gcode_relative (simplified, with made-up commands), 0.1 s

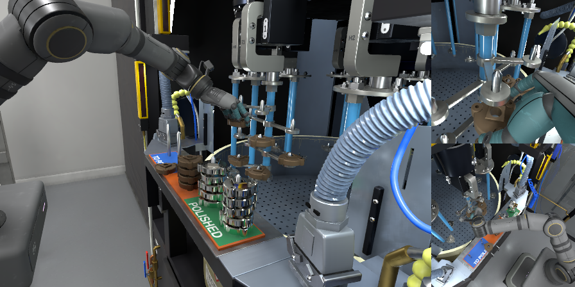R 645 67 1012, 60 15 -79, 24 -97 0, 31, tips 13 8 105, 13 67 105, 6 37 53. Base. Camera 283 -549 1163, 41 86 -29, 90 -43 1

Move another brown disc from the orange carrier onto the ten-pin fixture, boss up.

G91 G1 X-0.4 Y0.7 Z-7.5 A0.0 B0.0 C0.0 S16.3
